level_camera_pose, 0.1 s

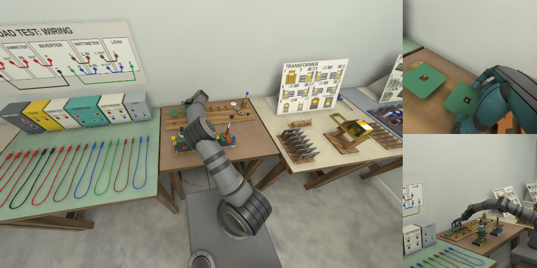R -101 595 658, -38 92 -6, -15 0 99, 32, tips 14 9 93, 13 70 93, 5 38 53. Base. Head -10 52. Camera 614, 0 79 61, 100 0 0
R475649414462592494485500599032t500500500i500500500m500500500 B500500500 E500500

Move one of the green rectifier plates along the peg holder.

R476644413462592492480500598017t500505500i501495499
